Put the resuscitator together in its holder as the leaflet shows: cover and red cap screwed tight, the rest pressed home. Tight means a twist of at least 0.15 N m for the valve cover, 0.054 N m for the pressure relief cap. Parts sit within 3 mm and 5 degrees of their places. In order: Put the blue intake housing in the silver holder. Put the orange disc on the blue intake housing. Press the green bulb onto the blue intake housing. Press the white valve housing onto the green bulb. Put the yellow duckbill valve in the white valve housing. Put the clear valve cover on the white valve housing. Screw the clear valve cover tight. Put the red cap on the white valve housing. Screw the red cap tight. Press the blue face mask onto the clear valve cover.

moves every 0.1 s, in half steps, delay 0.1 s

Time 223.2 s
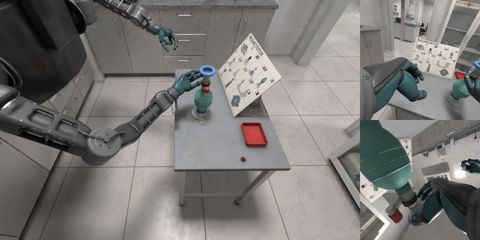C551 R520625414584447492514508599048t515515625i524579626m506578625r490540566e435619317 L486622476535572440413501451028t515475624i524432625m506431625r490460566e366565524

R405500509t500495500i500506500m500506500e470528477
R407498510t500483500i500518500m500518500e471528481
R413498508t500474498i499523499m500527500e472526487
R432500507i499517499e477520491
R455500505502502499500e486512497
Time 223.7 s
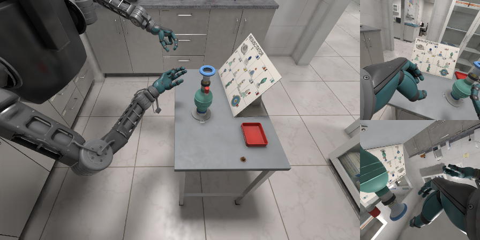C551 R497625417585447492514508599090t515495624i524599625m506600626r490540566e428625313 L486622476535572440413501451028t515475624i524432625m506431625r490460566e366565524

Ri500505499e494506500
R494500502
R500500500
hold
hold
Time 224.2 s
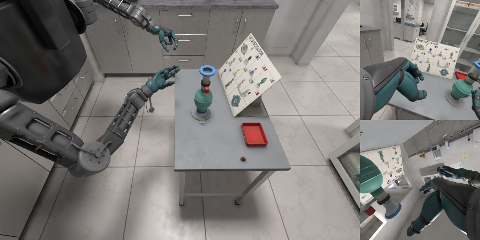C551 R493625417584447491515508599096t515488623i523606624m506606625r490540566e427626313 L486622476535572440413501451028t515475624i524432625m506431625r490460566e366565524

hold
hold
hold
hold
hold
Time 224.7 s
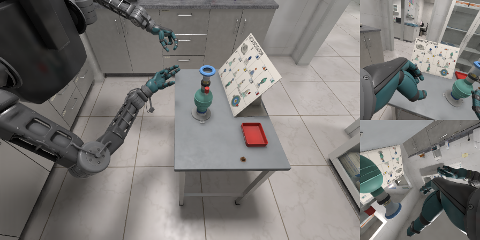C551 R493625417584447491515508599096t515488623i523606624m506606625r490540566e427626313 L486622476535572440413501451028t515475624i524432625m506431625r490460566e366565524

hold
